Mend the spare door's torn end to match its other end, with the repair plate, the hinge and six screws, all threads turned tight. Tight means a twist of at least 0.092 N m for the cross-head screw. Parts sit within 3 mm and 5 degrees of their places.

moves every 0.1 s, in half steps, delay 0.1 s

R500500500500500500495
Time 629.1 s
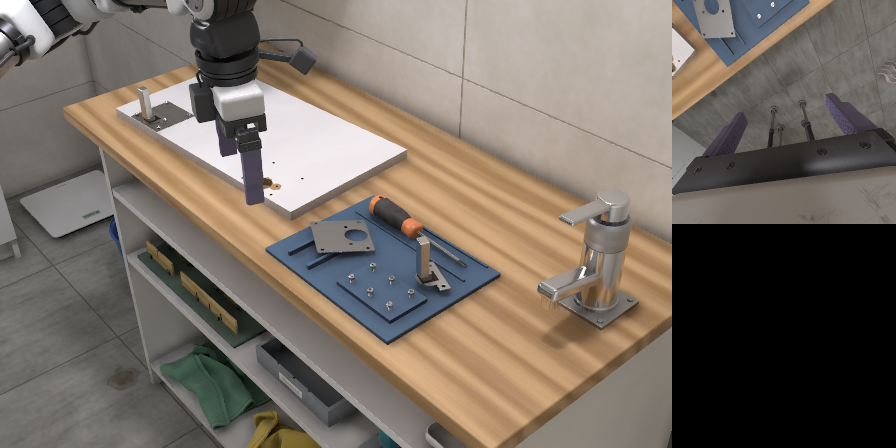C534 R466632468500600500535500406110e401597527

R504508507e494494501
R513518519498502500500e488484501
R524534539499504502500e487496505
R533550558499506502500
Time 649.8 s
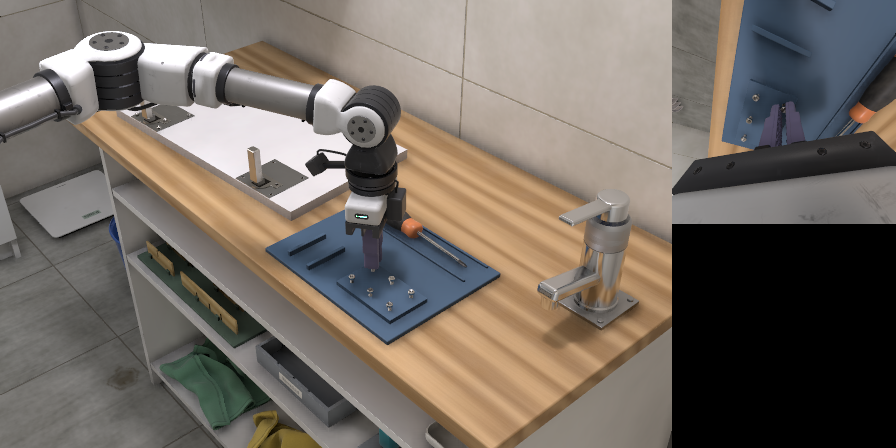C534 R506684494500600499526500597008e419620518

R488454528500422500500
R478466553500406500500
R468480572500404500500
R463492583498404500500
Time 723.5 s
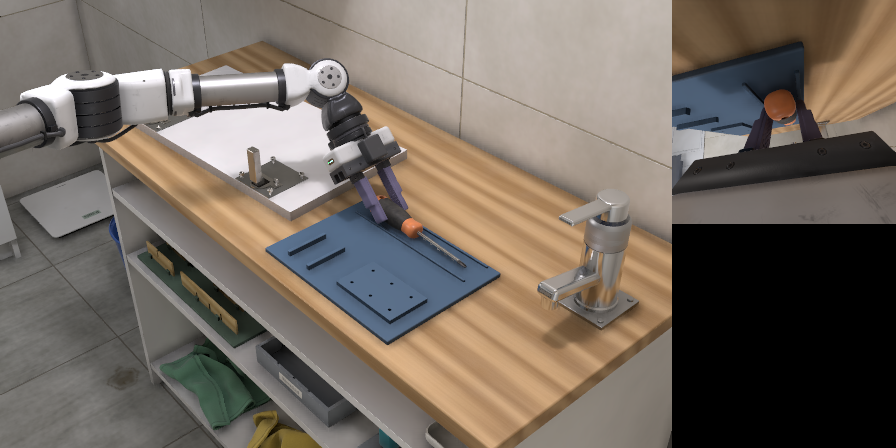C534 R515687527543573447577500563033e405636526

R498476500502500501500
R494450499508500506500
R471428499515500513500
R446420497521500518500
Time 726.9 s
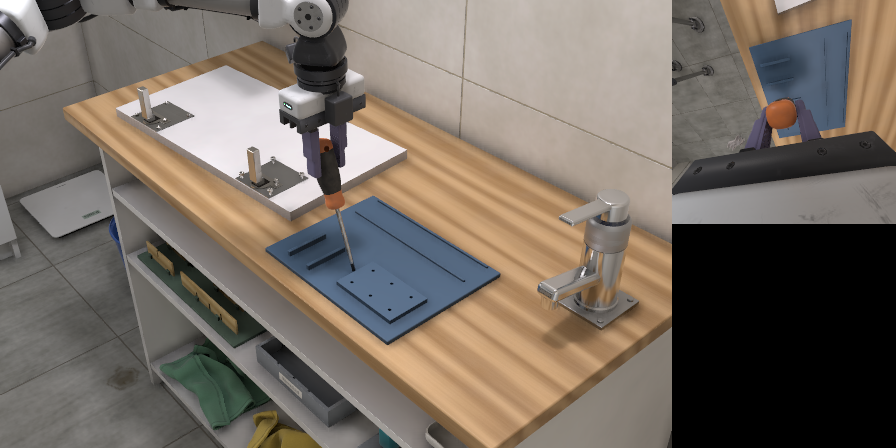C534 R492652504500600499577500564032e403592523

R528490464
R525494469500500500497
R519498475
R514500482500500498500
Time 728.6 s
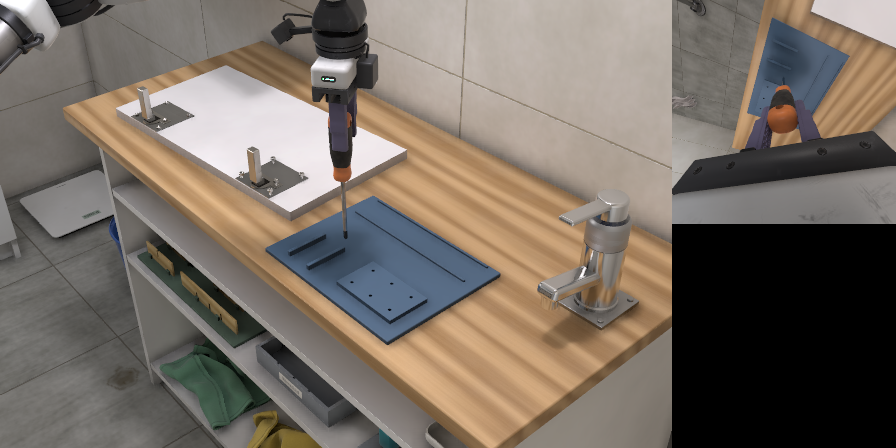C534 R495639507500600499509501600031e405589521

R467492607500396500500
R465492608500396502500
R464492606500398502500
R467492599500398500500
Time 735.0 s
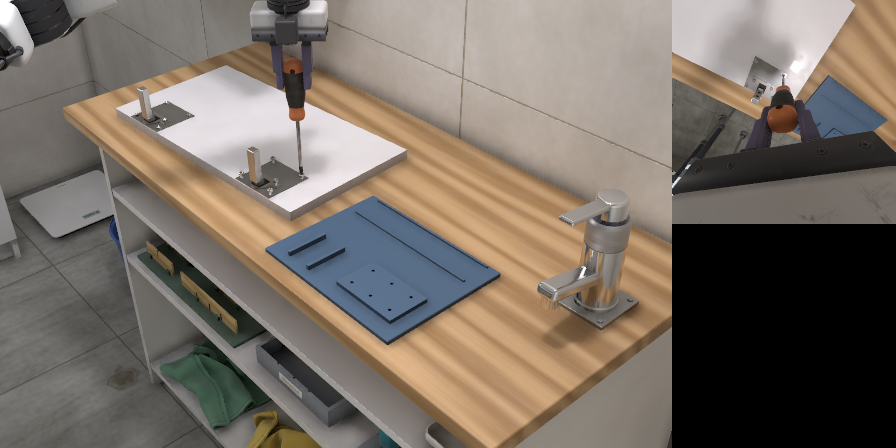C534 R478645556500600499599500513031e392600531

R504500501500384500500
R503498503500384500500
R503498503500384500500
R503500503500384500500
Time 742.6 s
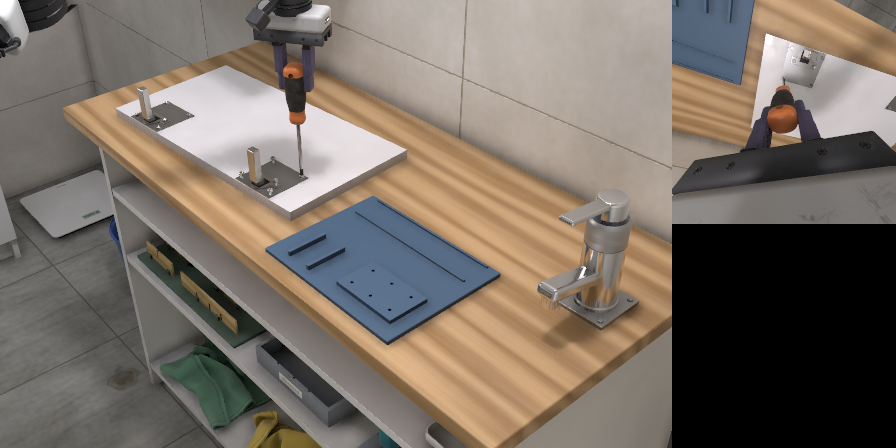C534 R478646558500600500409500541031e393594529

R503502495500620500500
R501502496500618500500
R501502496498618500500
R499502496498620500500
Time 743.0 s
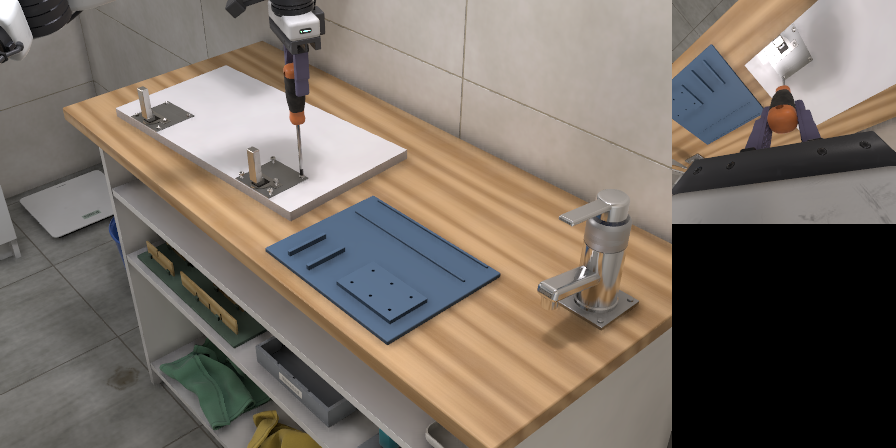C534 R479646557500600500486500599031e393598530

R499502494500620500500
R497502495500618500500
R497502497498618500500
R497502497498620500500
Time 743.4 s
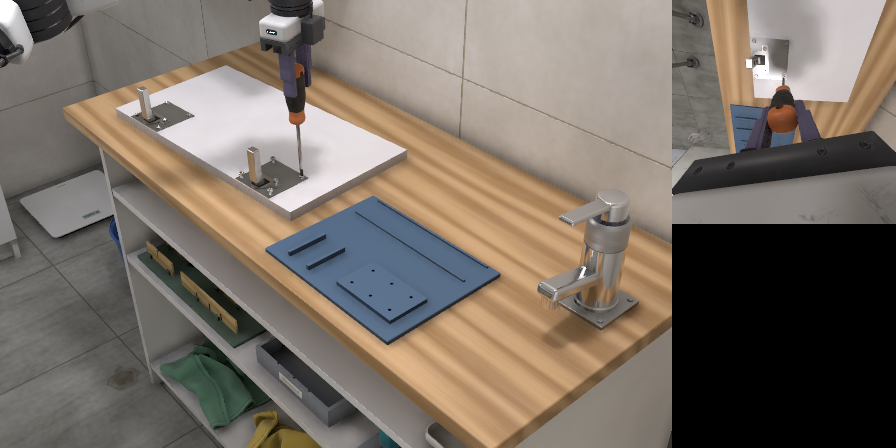C534 R479646556501600500559499581031e392599531

R495502497500620500500
R496502499500620500500
R496502501499620502500
R496502501500618502500
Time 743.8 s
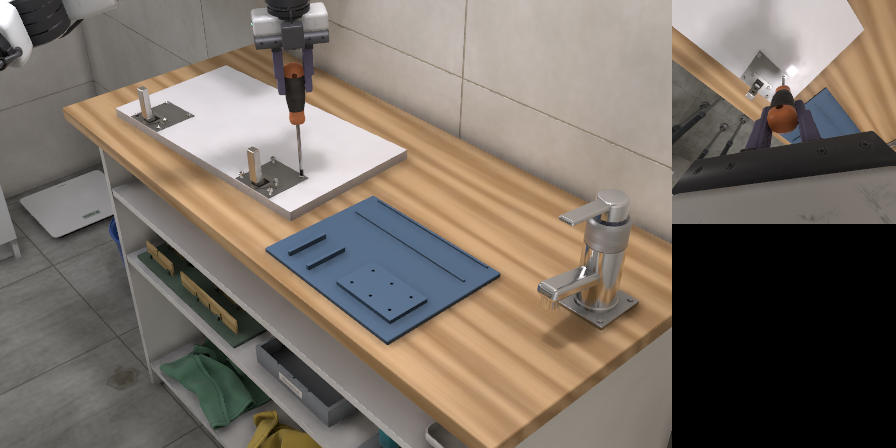C534 R478646556501600500600499504031e391601532

R496502501500618500500
R497502503500620500500
R499502502500612500500
R499502502500570500500
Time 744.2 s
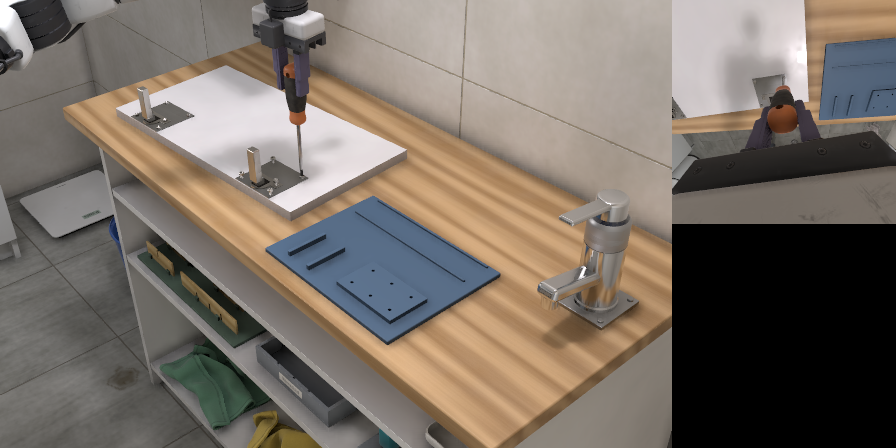C534 R477647556501600500558500418031e391603532

hold
hold
hold
R500496500500496500500
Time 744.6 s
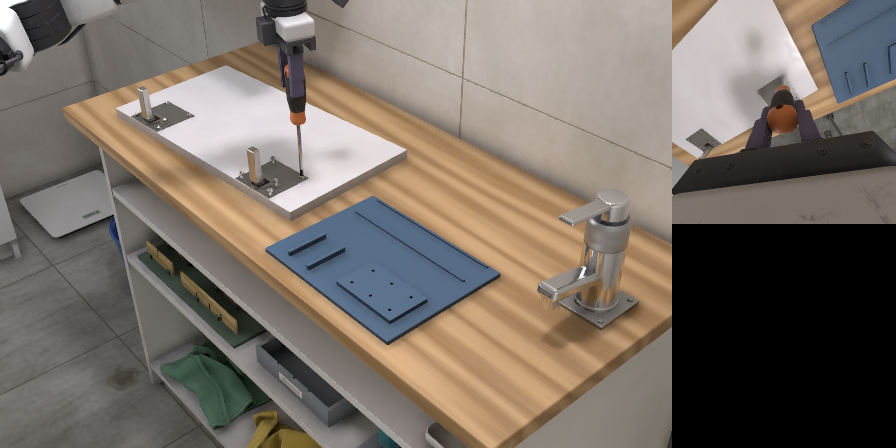C534 R477647556501600500540500408031e390603532

R502492500500482500500
R501492498498444500500
R501496496498406500500
R503498497500388500500
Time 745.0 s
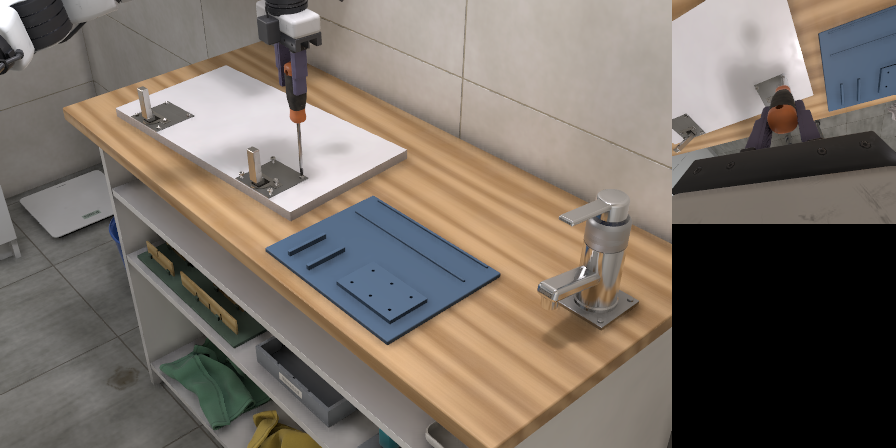C534 R477646556500600499572499431031e391602532

R504498499500384500500
R504498499500384500500
R504500499500384500500
R506500499500384500500
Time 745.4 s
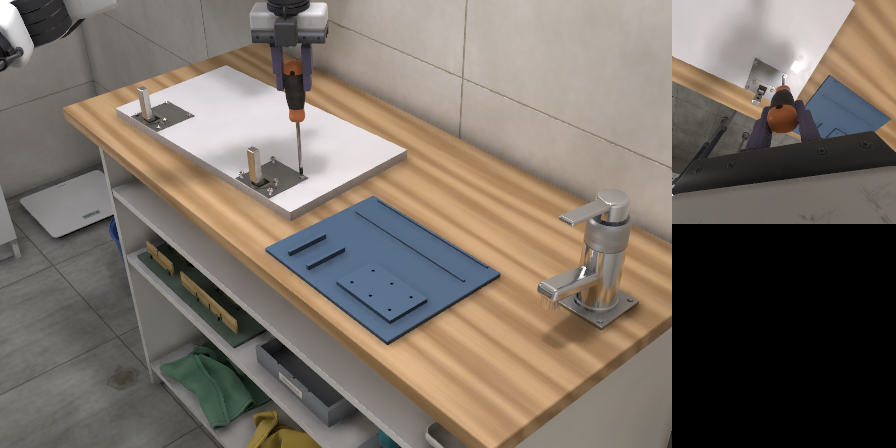C534 R478646556500600500599500511031e391601531

R504500501500384500500
R502500501500384500500
R503498503500384500500
R503498503500384500500
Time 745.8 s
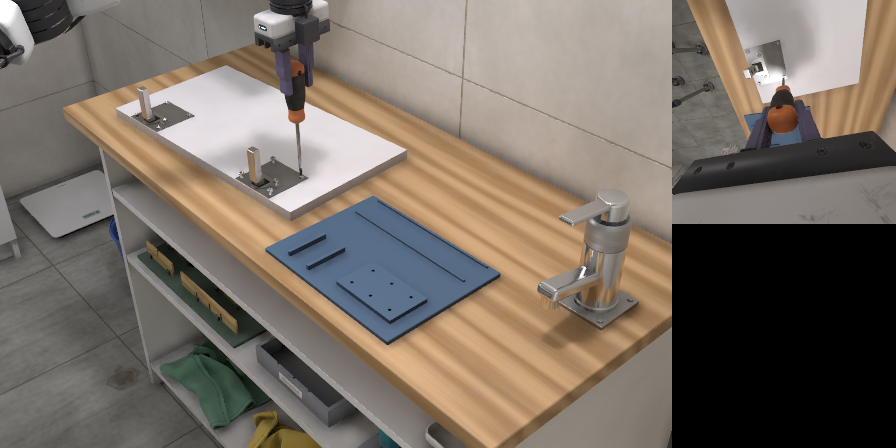C534 R478646556500600500565500576031e392599531

R503500503500382500500
R501500504500382500500
R499500506500384500500
R499498504500384500500
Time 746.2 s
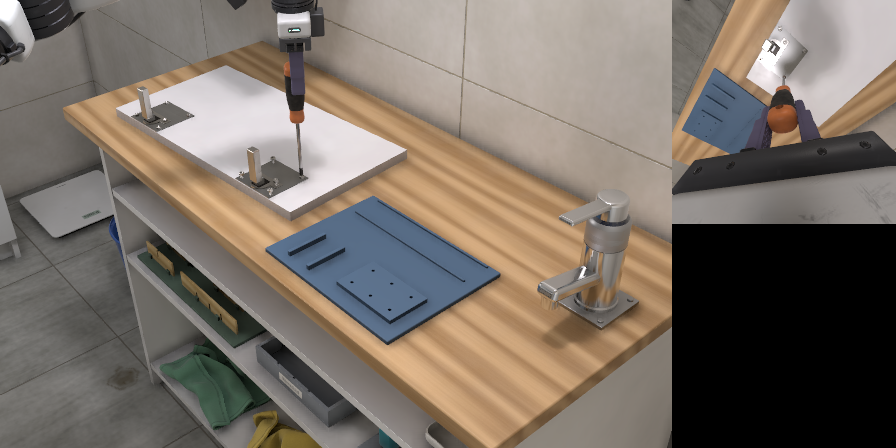C534 R479646557500600499483501599031e393598530

R499498502500384500500
R497500503500384500500
R495500503500384500500
R495500503500384500500
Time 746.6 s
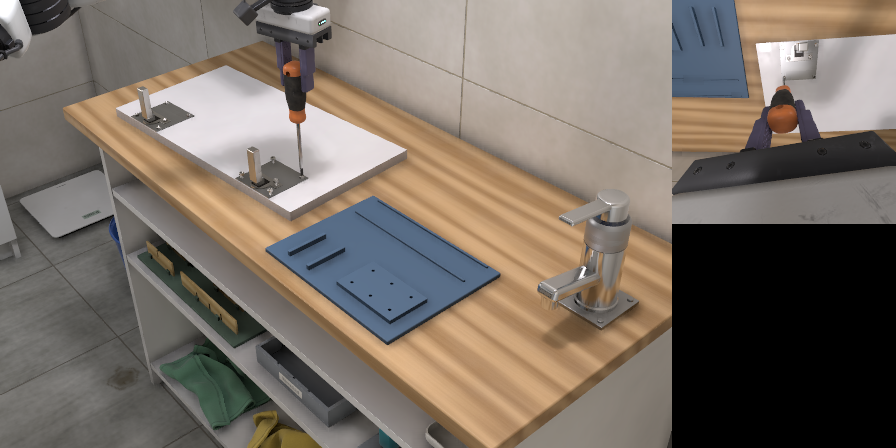C534 R478646558500600499409501541031e393595529

R496498501500384500500
R496500501500384500500
R496500499500392500500
R496504501500432500500
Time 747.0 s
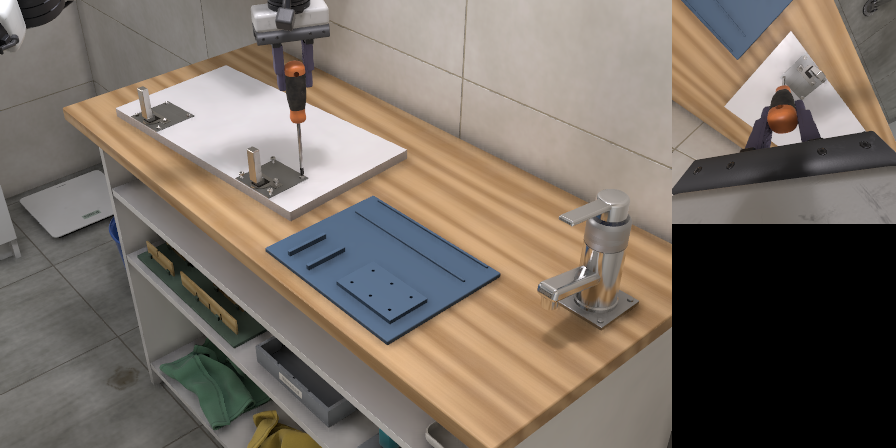C534 R477646558501600500409501459031e392592529

R500508500500482500500
R502506500500542502500
R504502499500586500500
R504502499500606500500
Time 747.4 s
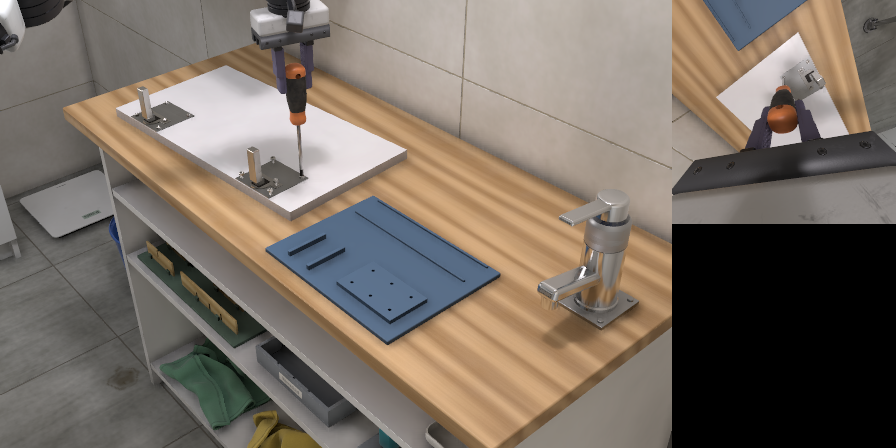C534 R478647558500600500405500470031e392592529

R504502499500610500500
R504502499498610500500
R504502499498608500500
R503502495500608500500
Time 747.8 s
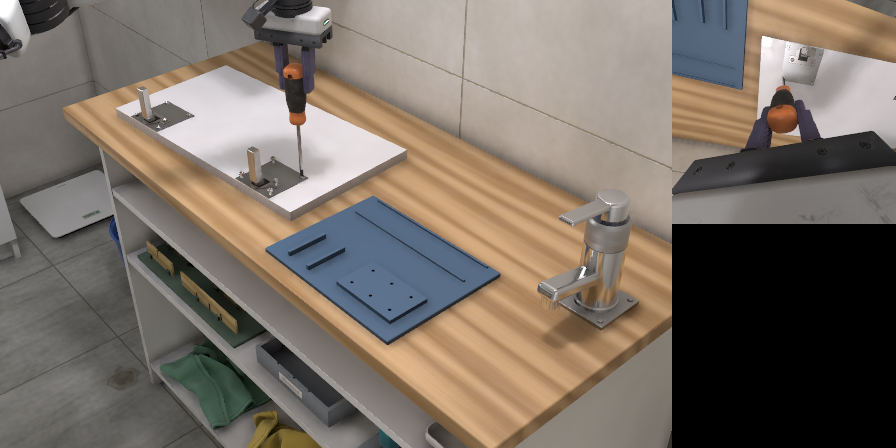C534 R479647558500600500413500549031e393595529

R503502495500610500500
R501502496498610500500
R501502496498610500500
R499502496498610500500
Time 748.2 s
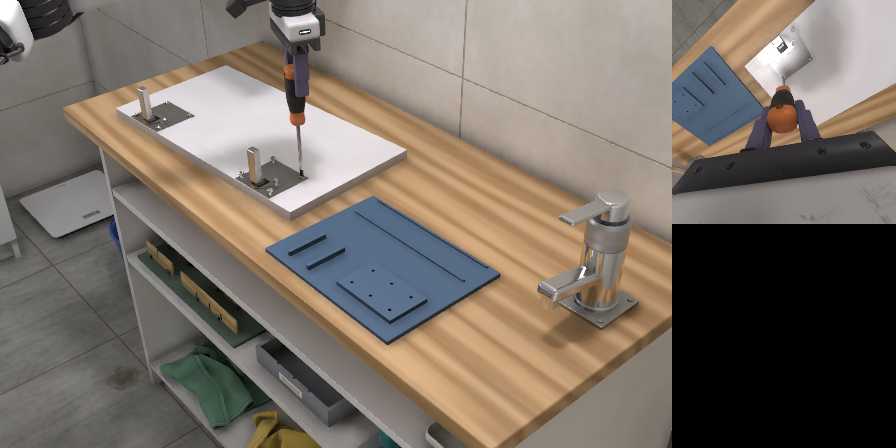C534 R479647557500600500486500599031e393598530

R499502496498610500500
R497502497498610500500
R497502495500610500500
R497502497500610500500
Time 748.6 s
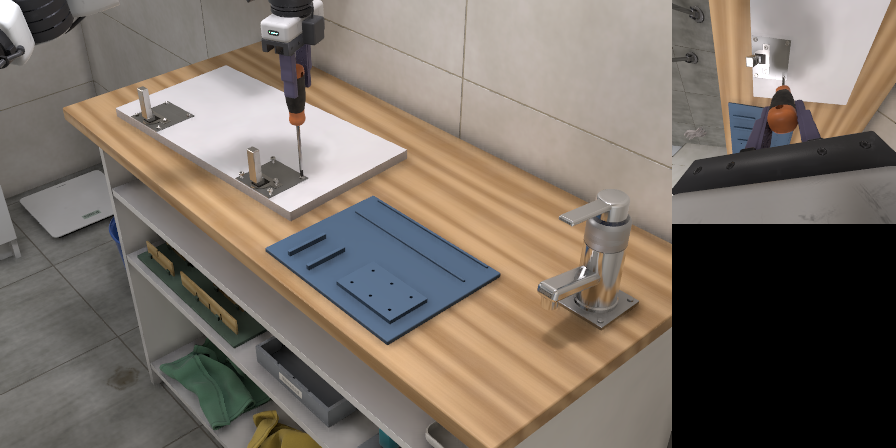C534 R479647556501600500563499577031e392600531

R497502497498610500500
R498502499498610500500
R496502499500610500500
R496502499500608500500
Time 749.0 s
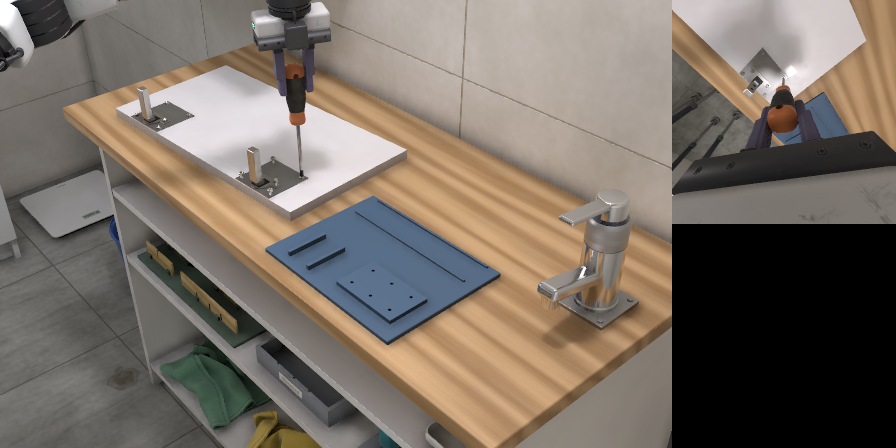C534 R478647556501600500600499506031e391602532

R496502501500608500500
R496502501500610502500
R497502503500606500500
R499502502498578500500
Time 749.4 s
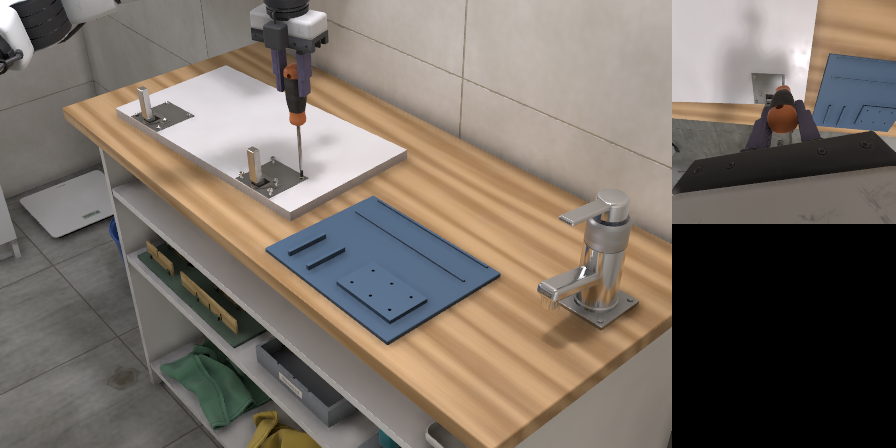C534 R477647556501600500574500432031e390603532

R500502502498546500500
R500502500500522500500
hold
R500502498500504500500
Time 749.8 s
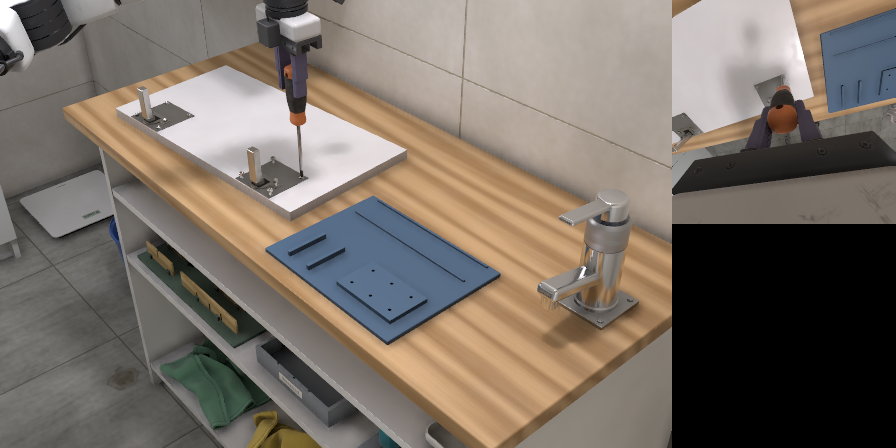C534 R477647556501600500559499419031e390603532

hold
hold
R502500500498496500500
R502496500498492500500
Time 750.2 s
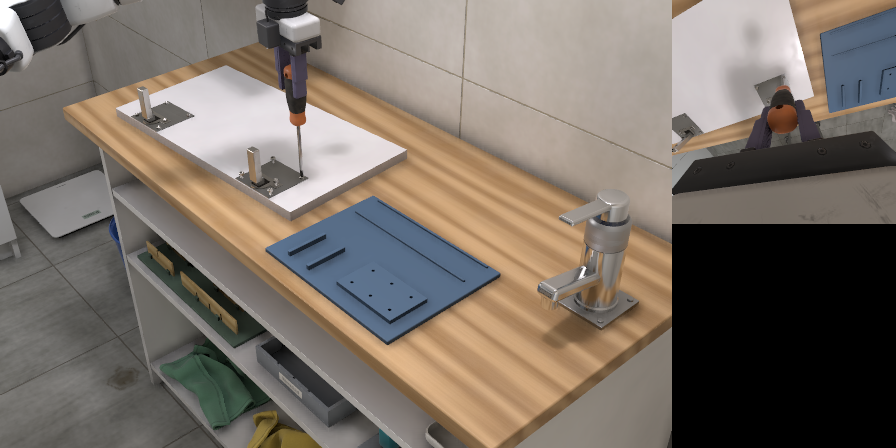C534 R477647556501600500559500419031e390603532

R502492500500494500500
R500488500500490500500
R500488500500454500500
R502490500500416500500
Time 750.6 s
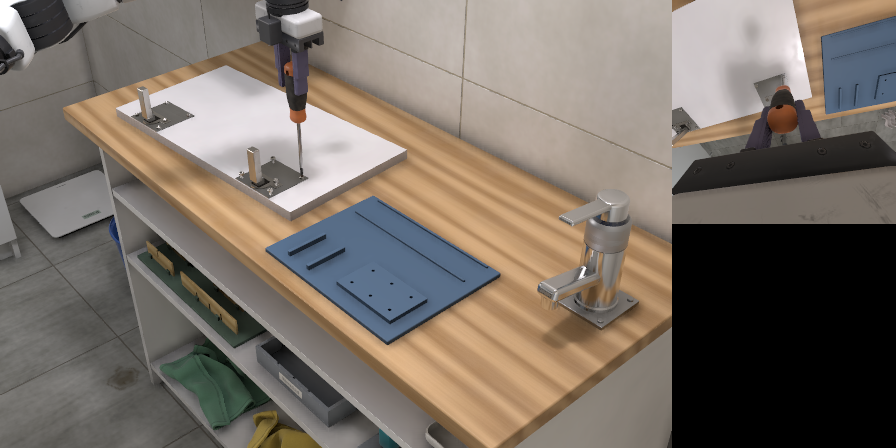C534 R477645556500600500572500430031e391602532

R502492500500398500500
R500490502500394500500
R497490505500394500500
R496490507500394498500
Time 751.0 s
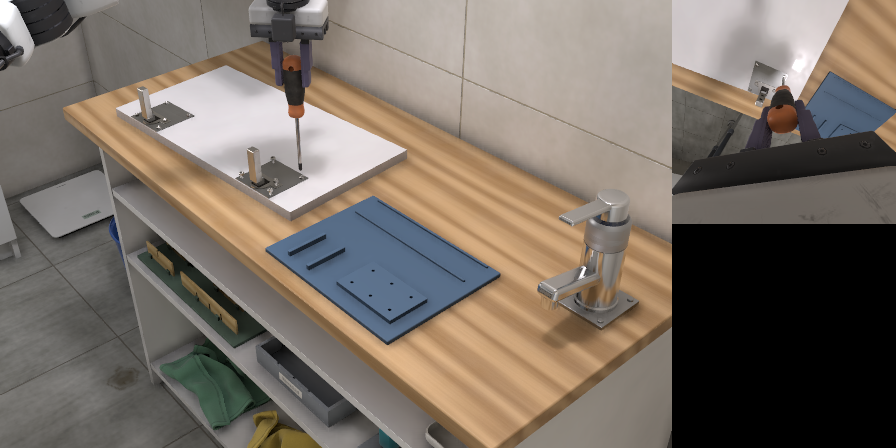C534 R477643556500600500600500501031e392600531

R495492512500394498500
R493492512500394500500
R491492515500394500500
R490492519500394500500
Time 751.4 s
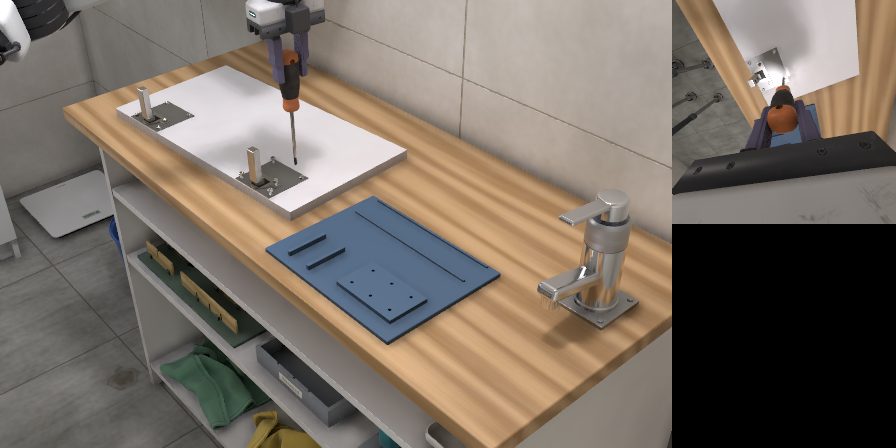C534 R476642559500600500570500572031e391598531

R486492520500394500500
R486492520500394500500
R484494520500394500500
R484496520500394500500
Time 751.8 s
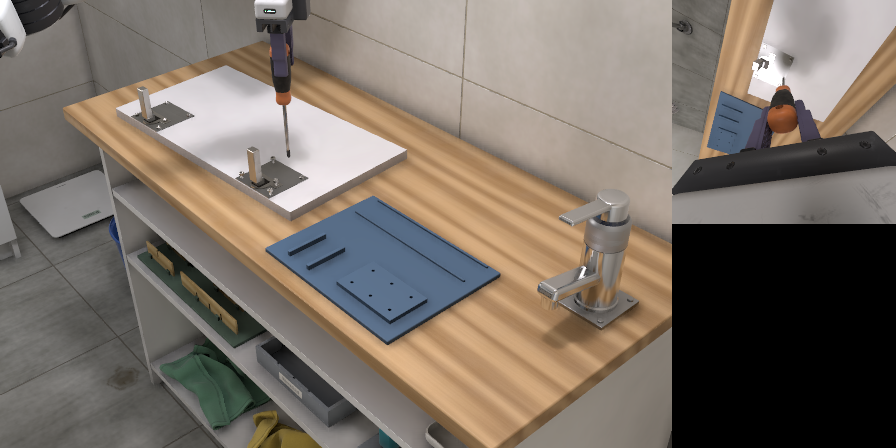C534 R473640563500600500497500600031e389595531

R486496518500394500500
R488496517500394500500
R487498515500394500500
R485500514500394500500
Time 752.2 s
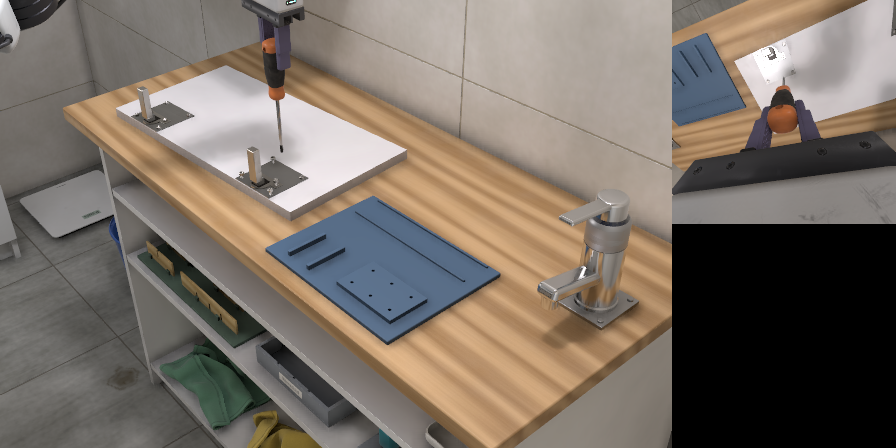C534 R470640567501600500427501568031e388594531

R485502514500394500500
R486502512500394500500
R488504509500394500500
R489506507500394500500
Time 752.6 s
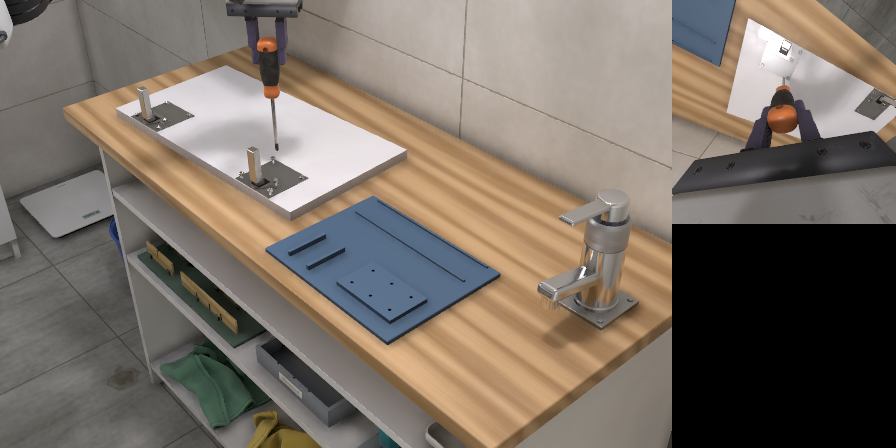C534 R467640569501600500400501505031e386592531

R492508502500394500500e493484496
R494508501500396500500
R496508499500410500500
R496510499498428500500
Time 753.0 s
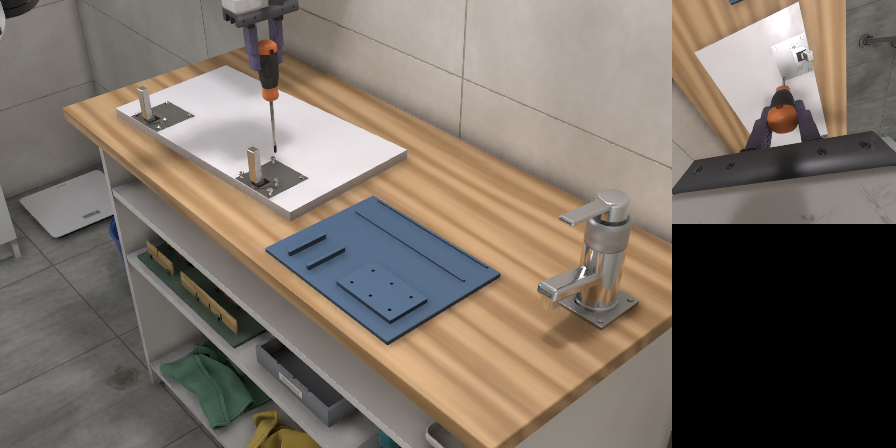C534 R465642570501600500430500429031e384589530

R498506500498458500500
hold
R500500498500498500500
hold
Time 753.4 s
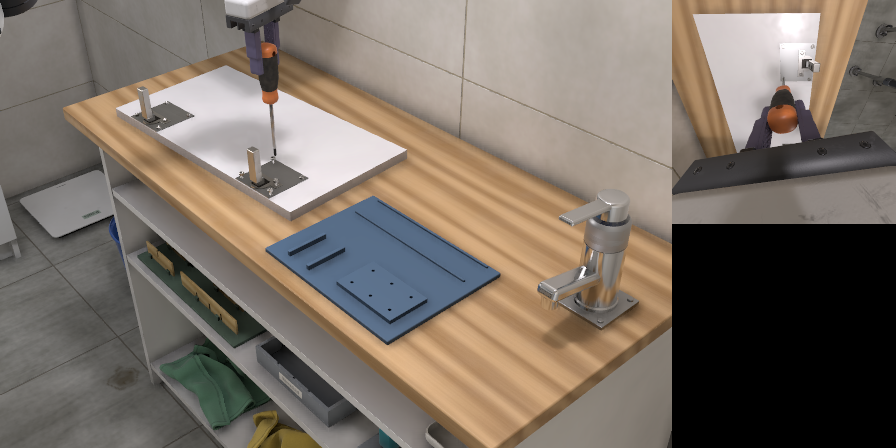C534 R465643570500600499444500417031e384589530

R500498500
R500498502500494500500
R499500502500466500500
R495502503500438500500
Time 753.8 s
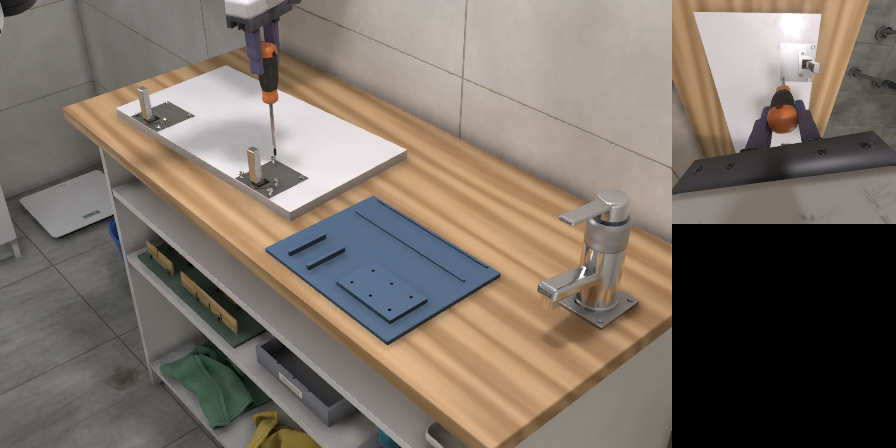C534 R465643570500600499454500411031e384588530

R493502504500424500500
R493504504500426500500
R496506501500454500500
R498506500500484500500
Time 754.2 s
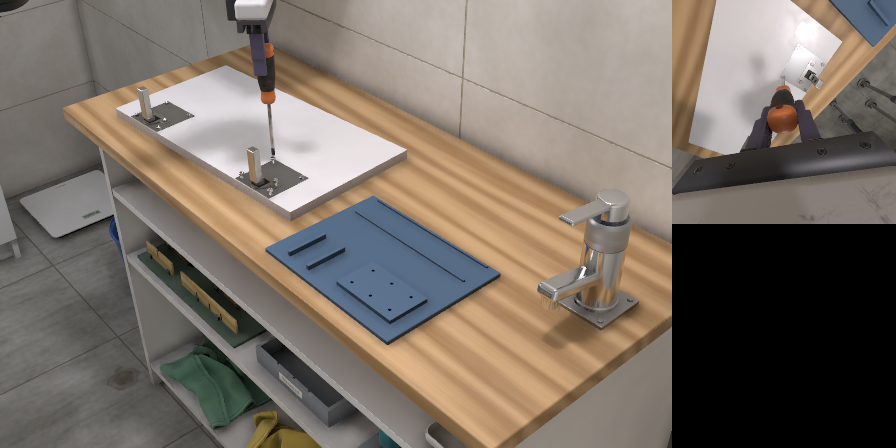C534 R464644571501600500498500400031e383587529

R500506500
R500508500500502500500
R500506500500516500500
R500502502500532500500
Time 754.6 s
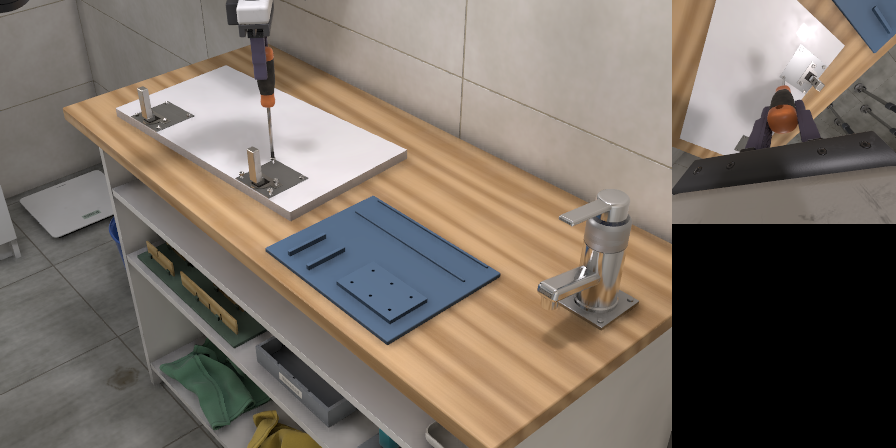C534 R464645571500600499499499400031e383587529

R500502502500540500500
R500502502500546500500
R502502501500572500500
R503502503500602500500
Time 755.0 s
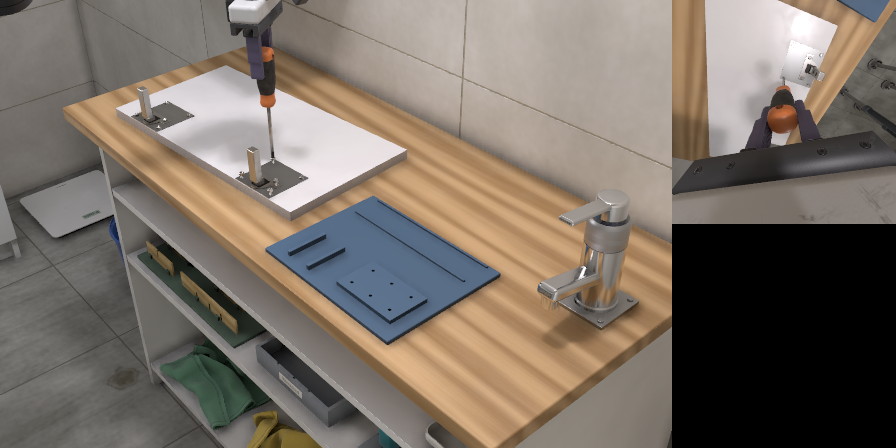C534 R464645571500600499458500409031e383589530

R505502503500616500500
R505502503500620500500
R504502501500620500500
R504502501500620498500
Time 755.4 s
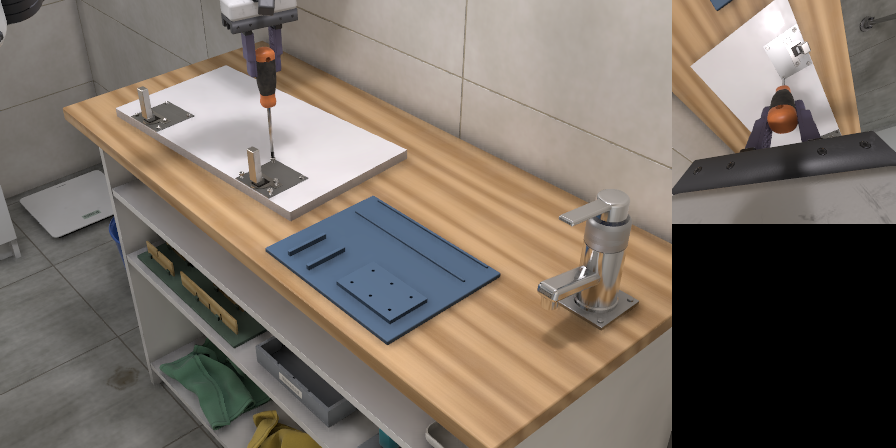C534 R465645572500600500406500465031e384592531

R504502499500620498500
R505502497500620500500
R505502497500620500500
R503502497500618500500
